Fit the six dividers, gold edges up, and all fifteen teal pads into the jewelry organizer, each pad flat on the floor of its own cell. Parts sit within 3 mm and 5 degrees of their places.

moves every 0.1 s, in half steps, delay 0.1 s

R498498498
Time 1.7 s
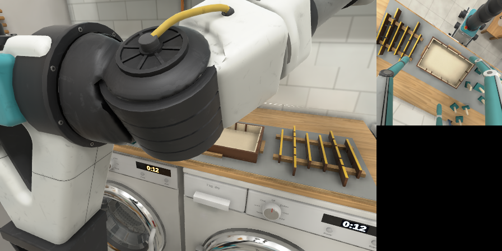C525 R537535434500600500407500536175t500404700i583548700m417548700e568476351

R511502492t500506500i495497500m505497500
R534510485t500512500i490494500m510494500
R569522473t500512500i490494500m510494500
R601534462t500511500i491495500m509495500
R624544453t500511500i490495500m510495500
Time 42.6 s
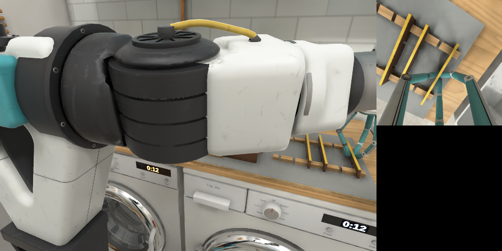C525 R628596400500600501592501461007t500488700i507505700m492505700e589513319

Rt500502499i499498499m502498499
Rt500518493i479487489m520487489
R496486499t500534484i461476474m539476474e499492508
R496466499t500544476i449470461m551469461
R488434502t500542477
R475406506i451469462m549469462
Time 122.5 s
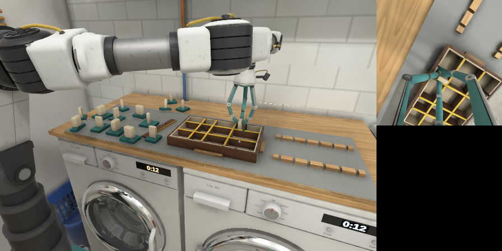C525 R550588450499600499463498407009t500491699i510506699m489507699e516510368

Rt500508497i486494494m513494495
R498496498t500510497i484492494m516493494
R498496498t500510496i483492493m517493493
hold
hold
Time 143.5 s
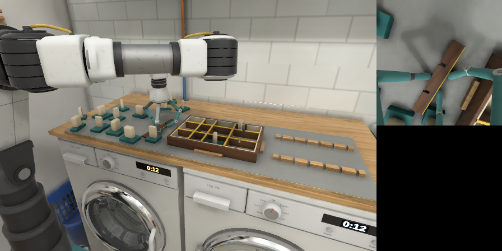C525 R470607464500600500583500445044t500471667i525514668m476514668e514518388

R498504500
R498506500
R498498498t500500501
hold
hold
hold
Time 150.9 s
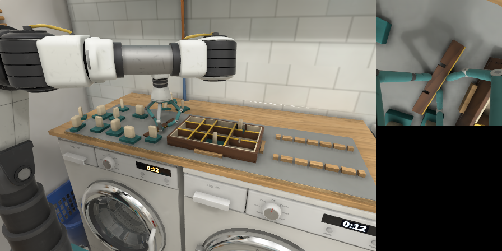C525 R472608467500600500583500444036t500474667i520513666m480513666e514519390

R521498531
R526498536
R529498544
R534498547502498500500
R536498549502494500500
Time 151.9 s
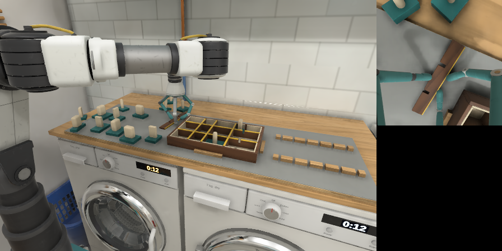C525 R485607485500600500586500450036t500474667i520513666m480513666e511520400

R538498549502486500500
R540498547502486500500e487498532
R540498547500486498500
R542498546500490498500
R540498547500492498500
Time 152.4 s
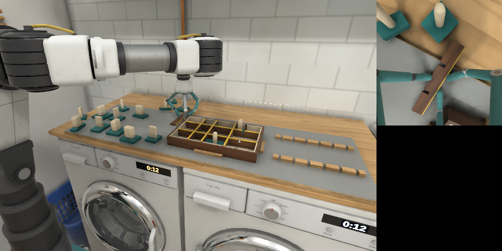C525 R494607495500600500591500459036t500474667i520513666m480513666e508520407

R541498544
R541498542
R541498542
R543498542500500500500
R541502542492500503500
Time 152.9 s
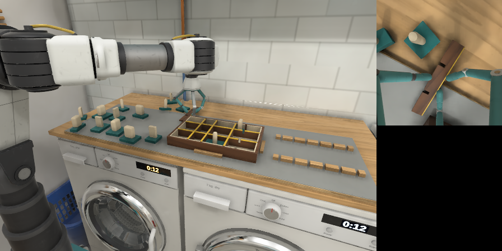C525 R503607504500600499592500461035t500475667i520513666m480513666e504521415

R538504537487500506500t500502499i499499500m501498500
R522502525486500504500t500502500i498499500m502499500
R510500511
Rm502499500
Rt500502500i500499501m502498500
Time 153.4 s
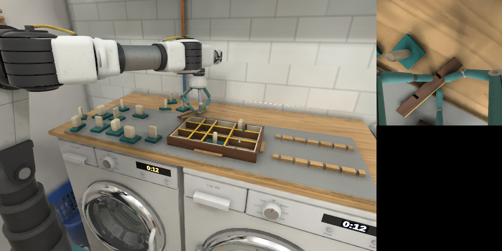C525 R509608510497600492592500461029t500478666i517510665m482511666e496523428

hold
hold
R498482498t500503499i499500501
R498462498502502500500m502498499
R495432497504508499500i499499500m502497499
R493406493506518497500
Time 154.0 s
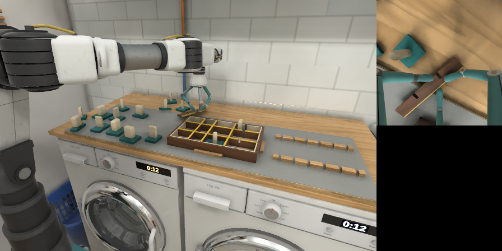C525 R510605510497600493592500461028t500478667i516510666m482511667e496522427

R487382484508532497500
R480376473509542495500i501500500
R469404458509540495500t500501500m501498499
R464444451507530495500i501501501
R470480460
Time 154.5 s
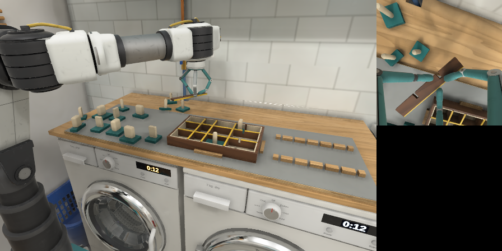C525 R506584506500600500580500440028t500478667i517509666m482511667e503512418

R483494478500508500500t500502499
hold
hold
Rt500501500
hold
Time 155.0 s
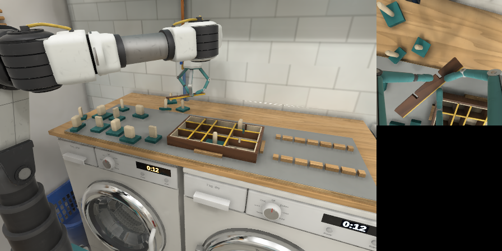C525 R504583502500600500577500436029t500478667i517510667m482511667e506511412

Rt500498503i503501503m499499503
Rt500483518i516509519m486507519
Rt500455530i540523531m461522531
Rt500439525i549528526m451529526
Rt500451511i540523512m460524512
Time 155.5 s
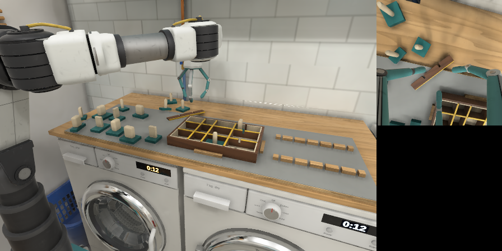C525 R504583502500600500577500436099t500442695i548528695m452527695e505511412

Rm480512502
Rt500491500i512507499m488507499
hold
Ri504503499
Rt500506500i495497500m505497500
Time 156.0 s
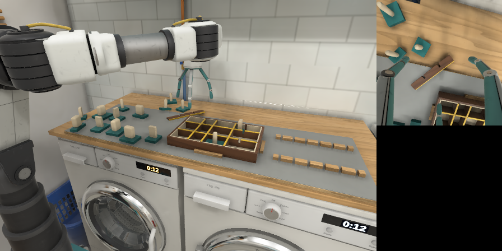C525 R504583502500600500577500436175t500403700i583547700m417548700e505511412

Rt500511500i490495500m510494500
Rt500510499i491495499m509495499
Rt500510499i491495499m509495499
Rt500511500i491494500m510495500
Rt500512500i489494500m511494500
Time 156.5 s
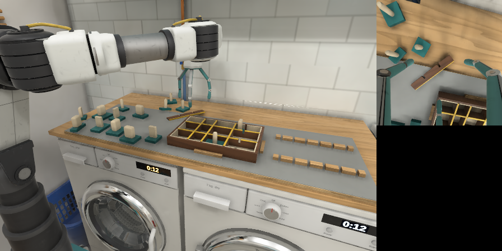C525 R504583502500600500577500436147t500419699i569540699m431540699e505511412

Rt500512500i489494500m511494500
Rt500511500i490494500m510494500
Rt500512500i489494500m510494500
Rt500512500i489494500m510494500
Rt500512500i489494500m510494500
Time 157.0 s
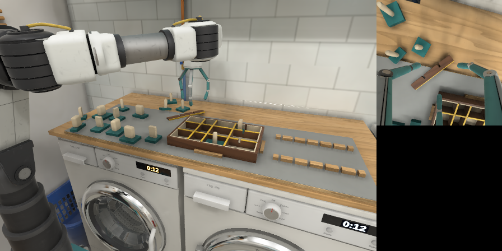C525 R504583502500600500577500436107t500439700i551530699m448530699e506511412

Rt500512500i490494500m510494500
Rt500512500i490494500m510494500
Rt500512500i490494500m510494500
Rt500512500i490494500m510494500
Rt500504499i496497499m505497499
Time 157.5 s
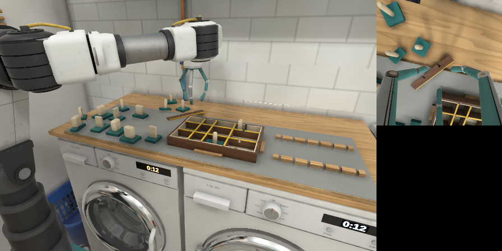C525 R504583502500600500577500436068t500460700i535520699m464521699e506511412

Rt500505499i494496499m506496499
Rt500502500i498499500m502499500
Rt500504500i496498500m504498500
Rt500500501i501501501m500500501
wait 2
R498510502496500501500
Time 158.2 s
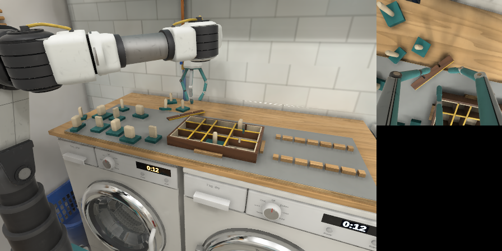C525 R504583502500600500577500436055t500466700i529517700m471517700e506511412

R499524506490500503500
R499536508487500506500
R499538508485500506500
R499538506487500506500
R499534506486500504500
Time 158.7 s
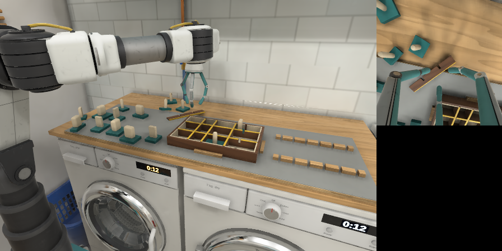C525 R504589503497600492577498436056t500465700i530517700m470517700e503513418

R499524504
hold
hold
R499496496500500500500
hold
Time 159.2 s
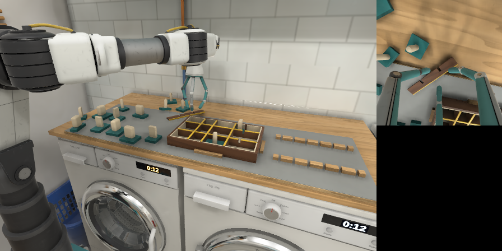C525 R504593504495599487577496437056t500465700i530517700m470517700e499516423

hold
hold
R478494489502508500500t500506500i495497500m505497500
R458492478504522497500t500512500i490494500m510494500
R429492460506546497500t500513500i489494500m511494500
R409492445509568495500t500513500i489494500m511494500e542494431
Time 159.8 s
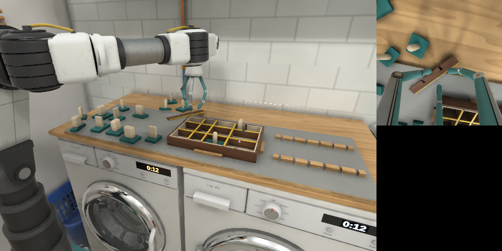C525 R502593502495599488574496433043t500472700i525514700m475514700e501516421

R393496437509584493500t500512500i489494500m511494500e541492423
R389498434509592491500t500504499i496497499m504497499
R385500435509590491500t500505498i494496498m506496498
R391504438507582491500t500501500i500499500m500499500
R416516452503560493500t500505499i495497499m505497499
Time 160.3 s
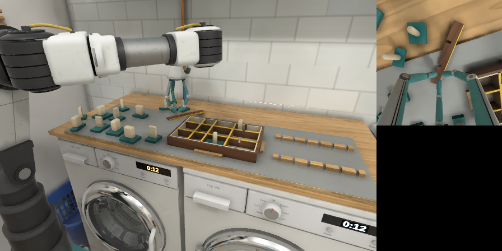C525 R482592491497600498527499404013t500487699i512507699m489506699e508514407

R447526470502538498500
R476526488t500500501i500500501m500500501
R491514495500508500500t500500501i499500500m501500500
Rt500498501i502501501m498501501
hold
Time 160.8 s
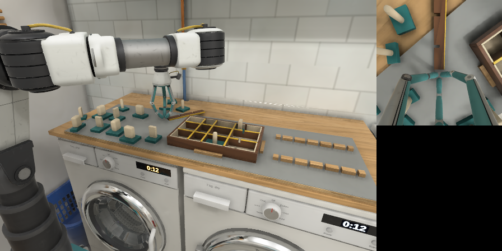C525 R471597485500600500499500400006t500490699i509505699m492505699e509515405

Ri501501501
hold
R498500498
R498504500
R498510500
R498512500
R496510499
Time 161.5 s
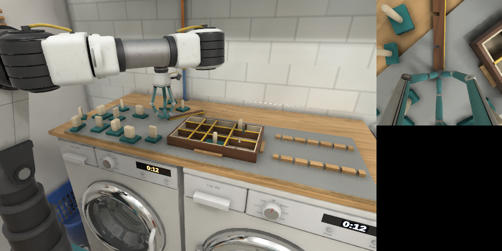C525 R471598485500600500499500400009t500489700i509506700m491505699e509515405

R496508499
hold
R498504498
R498504500
R498498498
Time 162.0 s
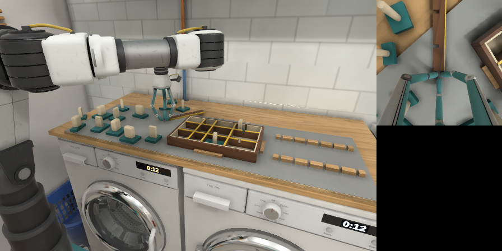C525 R471600485500600500499500400008t500489699i509506699m491505699e509516405

hold
hold
hold
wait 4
R498496500
R500496502i501500500
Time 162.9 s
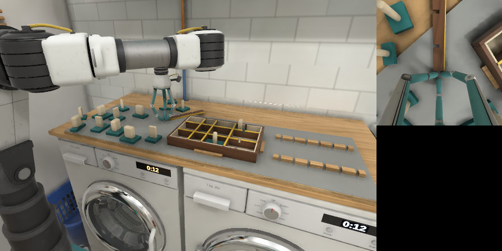C525 R471600485500600500499500400008t500489699i509505699m491505699e509516405

R505496503
R507496505
R509496507
R511498506i499500500
R511498506
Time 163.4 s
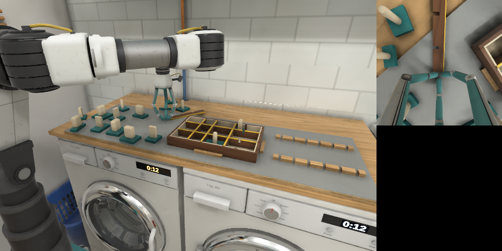C525 R473599486500600500499500400009t500489699i510505699m491505699e509516406

R511498506
R511496506
R509496507
R509498505
R509498505
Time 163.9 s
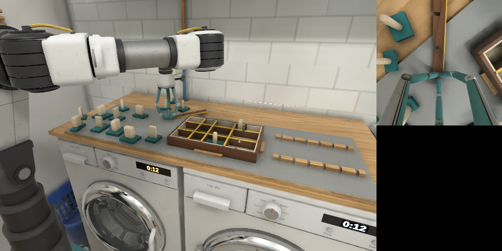C525 R475599488500600500499500400008t500489699i509505699m491505699e509516406

R511498506
R511498506
R511498506
R509498507i501500500
R511496506
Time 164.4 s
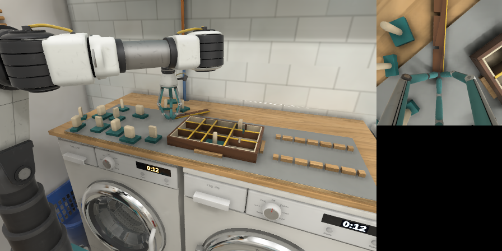C525 R478599489500600500499500400008t500489699i509505699m491505699e509516406

R509496507500500500500
R507496505
hold
R500498500
hold
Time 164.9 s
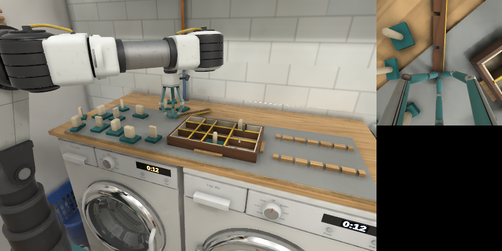C525 R480599490500600500499500400009t500489699i510505699m491505699e509516406

hold
R495498497
R491496495
R489494494
R489488496
R491470495
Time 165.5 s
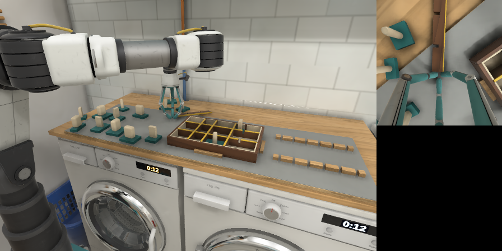C525 R479599490500600500499500400009t500489699i510505699m491505699e509516406

R500454500498498502500t500497500i503502500m497502500
R535448517497482505500t500491500i507504500m492505500
R575456537493462509500t500487500i512507500m488507500
R608472556488444512500t500484500i514508500m486508500
R623486566486434514500t500486500i513508500m487508500
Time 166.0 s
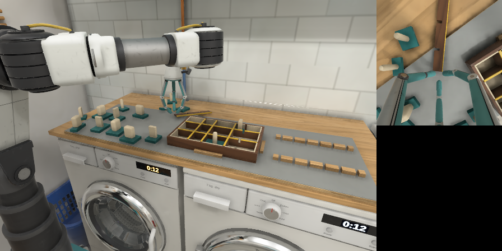C525 R484592492498600498507498400026t500480700i517510699m483510699e508514407

R608506558488440512500m492505500
R582520544491452507500
R548522523494472503500
R522512511498486500500
R506502501
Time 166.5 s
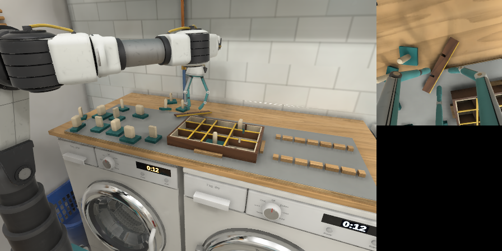C525 R504593502491599487544492411055t500466700i530517699m470517699e500516422

hold
hold
hold
R496498499
R496502499
R493506497500500498500
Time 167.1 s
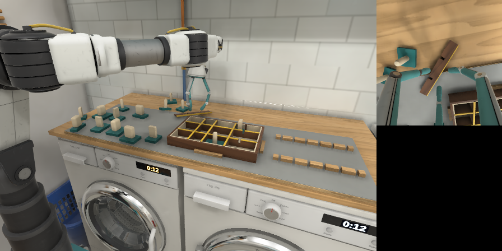C525 R505594503492599487546492411055t500466700i530517699m470517699e499517423

R493510495
R493512495
R493512495
R493512495
R493512495
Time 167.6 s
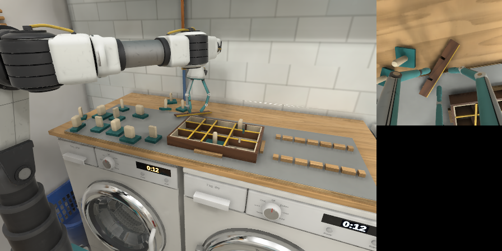C525 R505596502493599487546492411055t500466700i530517699m470517699e500517422

R495512497
R495510497
R495510497
R495510497
R495508497
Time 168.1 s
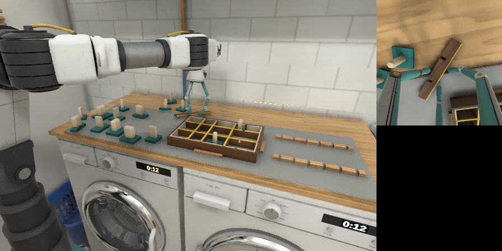C525 R504599502493599487546492411055t500466700i530517699m470517699e500519422

hold
hold
R498498498
R498498498
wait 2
Rt500504500i497498500m503498500
Rt500510500i492495500m508495500
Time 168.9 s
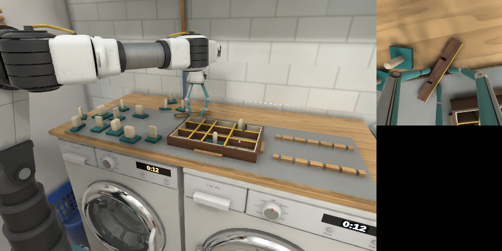C525 R504601501493599487546492411055t500466700i530517699m470517699e500520422

Rt500502500i498499500m502499500
Rt500506498i492495498m508496498
Rt500508498i490494498m510494498
hold
Ri496496499m504495499
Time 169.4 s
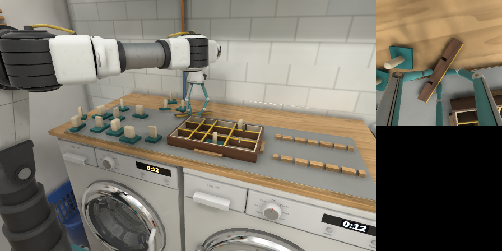C525 R504601501493599487546492411037t500473699i520513698m480513698e500520422

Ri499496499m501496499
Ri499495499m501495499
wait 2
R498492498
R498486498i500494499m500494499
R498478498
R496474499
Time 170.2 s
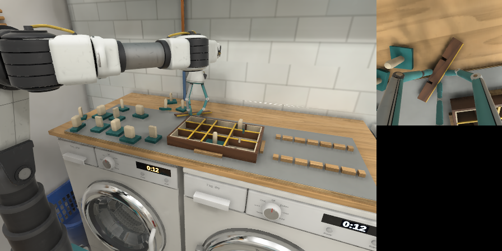C525 R504600501493599487546492411034t500473699i519512698m481512698e500519422

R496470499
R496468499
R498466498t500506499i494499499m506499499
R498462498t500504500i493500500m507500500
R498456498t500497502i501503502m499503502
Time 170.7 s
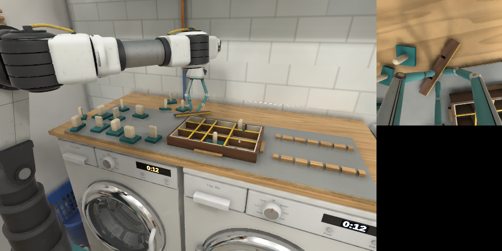C525 R504595501493599487546492411025t500481698i517507697m483507697e500517422

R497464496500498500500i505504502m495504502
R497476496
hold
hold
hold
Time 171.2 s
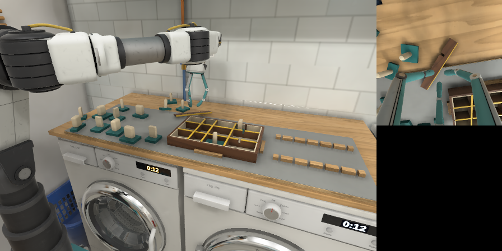C525 R504589501493599487547492412031t500478700i519511699m481511699e501514421

R498506500t500496500i504502501m496502501
R498516500t500490500i509505501m491505501
R498524502498502500500t500490500i509505500m491505500
R498524502496502501500
R499522504494502501500
R499520504494502501500
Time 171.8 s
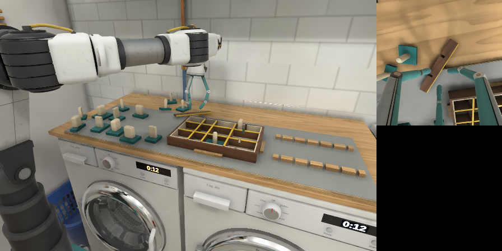C525 R504592502492599486546491412052t500467700i528517700m472517699e500516423

R501520504494504501500
R498518502494504501500
R498512500
hold
R498498498500500500500
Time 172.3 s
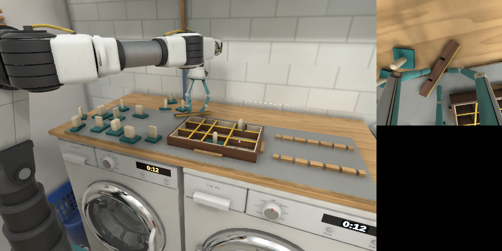C525 R505597502491598482544488411053t500467700i529517699m471517699e496518427

hold
hold
hold
R496500499
R496504499
R496508499
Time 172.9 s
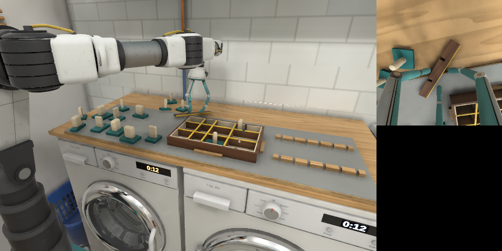C525 R505597502490598482544488411053t500467700i529517699m471517699e496519427

R495510497
R495512497
R495512495
R497510496
R497506496
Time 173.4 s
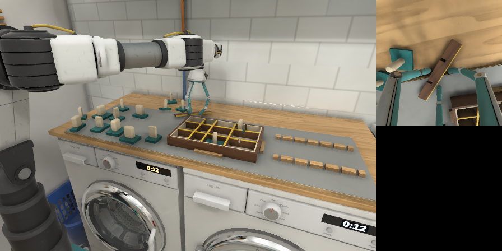C525 R504600502491598482544488411053t500467700i529517699m471517699e496520427

hold
R495500497
hold
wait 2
Rt500505500i496498500m503498500
Ri496497500m504497500
